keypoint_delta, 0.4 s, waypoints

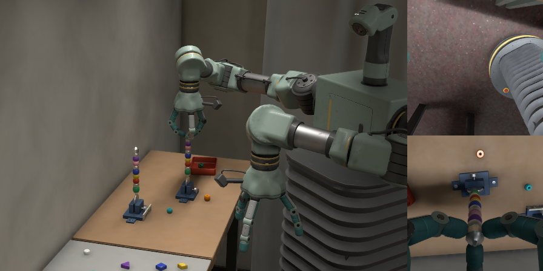R -31 649 1797, 0 100 0, -75 0 -66, 17, tips 0 -17 132, 14 8 132, -14 8 132. L 139 642 1202, 0 100 0, -51 0 86, 142, tips 0 82 147, 71 -41 147, -71 -41 147. Base. Camera 844, 1 34 94, 100 -2 0

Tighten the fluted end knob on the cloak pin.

R500500501463500518536500481t500497500i503501500m497502500 L500500500500500500500500500 B500500500
